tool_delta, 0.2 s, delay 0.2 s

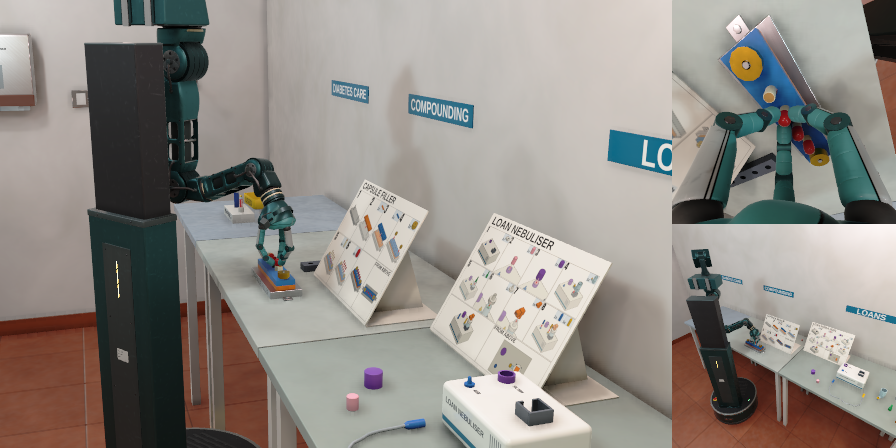R -154 581 2007, 0 100 0, -70 0 71, 11, tips 0 -14 151, 13 7 152, -12 7 151. Base. Camera 655, 0 23 97, 100 0 0

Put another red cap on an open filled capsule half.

R500500503500500500489t500505498i494496497m506496497 B500500500
